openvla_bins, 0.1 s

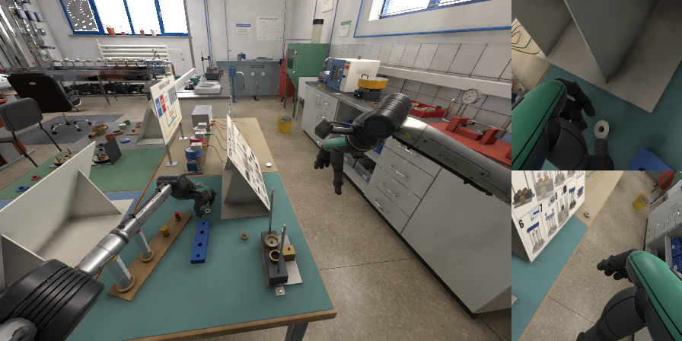R 193 16 522, -1 84 54, -14 -54 83, 96, tips 15 -12 123, 21 106 124, 4 106 125, -13 107 122, -28 104 102. L -186 150 737, 0 84 54, -38 50 -78, 19, tips 17 -23 106, 17 -71 108, 6 -43 75, -10 -40 66, -21 -39 60. Base. Head -8 29. Camera 540, 1 -84 -54

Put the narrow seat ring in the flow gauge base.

128 128 128 128 128 128 255 128 128 128 128 128 128 128 128 128 128 128 128 128 128 128 129 130 128 128 128 128 51 128 128 128 128 128 128 128 128 128 128 128 128 128 128 128 128 128 128 128 128
